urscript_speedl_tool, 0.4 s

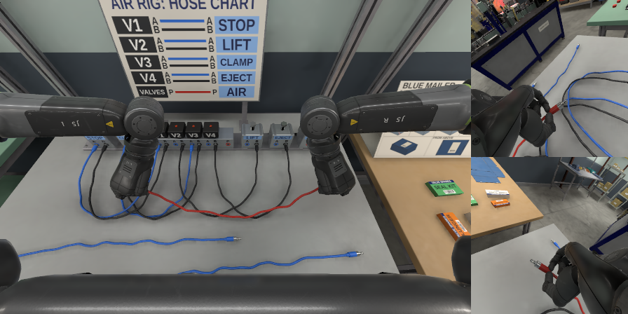R 254 442 223, 13 97 19, 48 11 -87, 0, tips 18 38 106, 19 54 107, 7 45 63, -10 42 56, -22 42 51. L -266 442 218, -15 97 19, 43 -11 89, 0, tips 18 -42 106, 19 -58 108, 6 -45 62, -11 -44 56, -22 -42 51. Base. Head 0 54. Camera 1425, 0 82 58, 100 0 0

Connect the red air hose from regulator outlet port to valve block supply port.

speedl(in_tool([0.131, -0.046, 0.042, 0.20, -0.02, -0.51]), a=5) # right
rq_move(255) # right
set_thumb([0.000, 0.000, 0.000]) # right
set_index([0.000, 0.000, 0.000]) # right
set_middle([0.000, 0.000, 0.000]) # right
set_ring([0.000, 0.000, 0.000]) # right
set_little([0.000, 0.000, 0.000]) # right
speedl(in_tool([-0.131, 0.199, 0.000, -0.20, -0.02, 0.58]), a=5) # left
rq_move(255) # left
set_thumb([-0.002, 0.014, 0.013]) # left
set_index([-0.002, -0.013, 0.012]) # left
set_middle([0.000, 0.000, -0.003]) # left
set_ring([0.000, -0.001, -0.003]) # left
set_little([0.000, 0.000, 0.000]) # left
set_base([0.000, 0.000, 0.000])
set_head([0.00, 0.00])
